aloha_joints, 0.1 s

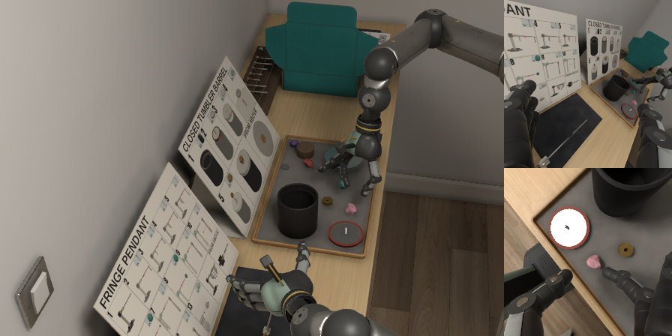R joints 83 43 -80 121 -80 -2 -162, 460 -94 93, 7 29 -95, 86 -50 -9, 38, tips 0 -30 145, 23 99 132, 0 26 147, -23 99 132. L joints 4 64 22 104 -68 26 163, 546 360 242, 55 -75 -36, -70 -65 30, 126, tips 0 76 145, 23 -74 147, 0 -74 147, -23 -74 147. Torso joints 689. Base. Camera 274 1233 1249, 25 -73 -64, -95 -30 -3
[0.062, 1.116, 0.390, 1.816, -1.185, 0.450, 2.853, 1.00, 0.000, 0.076, 0.145, 0.023, -0.074, 0.147, 0.000, -0.074, 0.147, -0.023, -0.074, 0.147, 1.452, 0.753, -1.396, 2.106, -1.388, -0.034, -2.834, 0.30, 0.000, -0.030, 0.145, 0.023, 0.099, 0.132, 0.000, 0.026, 0.147, -0.023, 0.099, 0.132, 0.689, 0.000, 0.000, 0.000]

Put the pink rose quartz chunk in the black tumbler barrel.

[0.060, 1.115, 0.390, 1.817, -1.184, 0.449, 2.851, 1.00, 0.000, 0.076, 0.145, 0.023, -0.074, 0.147, 0.000, -0.074, 0.147, -0.023, -0.074, 0.147, 1.536, 0.665, -1.506, 2.084, -1.428, -0.051, -2.780, 0.30, 0.000, -0.029, 0.145, 0.023, 0.104, 0.128, 0.000, 0.026, 0.146, -0.023, 0.104, 0.128, 0.691, 0.000, 0.000, 0.000]
